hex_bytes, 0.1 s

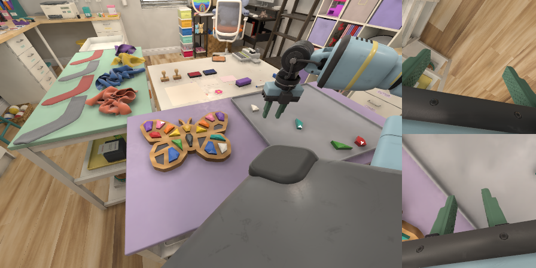R 269 359 452, -1 100 0, 100 1 -4, 38. L -433 146 -107, 0 100 0, -73 0 -68, 110. Base. Head -43 46. Camera 432, 0 72 70, 100 0 0

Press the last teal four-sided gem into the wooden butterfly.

84496C8057F98068B9A74800800800800800800000800800800800800
